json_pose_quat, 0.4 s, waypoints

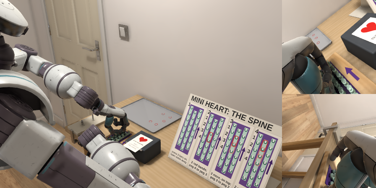R 445 149 32, 63 20 -75, -24 97 6, 43, tips 13 15 151, 21 103 153, 9 54 93. L 557 183 46, 4 -6 -100, -100 6 -5, 0, tips 24 -49 133, 28 -63 135, 9 -56 79. Camera 20 -893 832, 48 76 -44, 83 -55 -5
{"right": {"position": [0.445, 0.149, 0.032], "rotation": [0.349, -0.101, 0.929, 0.070], "gripper": 0.043, "thumb": [0.013, 0.015, 0.151], "index": [0.021, 0.103, 0.153], "middle": [0.009, 0.054, 0.093]}, "left": {"position": [0.557, 0.183, 0.046], "rotation": [0.005, 0.683, -0.730, 0.037], "gripper": 0.000, "thumb": [0.024, -0.049, 0.133], "index": [0.028, -0.063, 0.135], "middle": [0.009, -0.056, 0.079]}}

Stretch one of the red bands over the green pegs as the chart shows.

{"right": {"position": [0.448, 0.148, 0.017], "rotation": [0.338, -0.099, 0.933, 0.068], "gripper": 0.049, "thumb": [0.026, 0.011, 0.152], "index": [0.024, 0.106, 0.154]}, "left": {"position": [0.564, 0.183, 0.050], "rotation": [0.011, 0.604, -0.796, 0.038], "thumb": [0.027, -0.067, 0.123], "index": [0.032, -0.047, 0.124], "middle": [0.009, -0.055, 0.079]}}
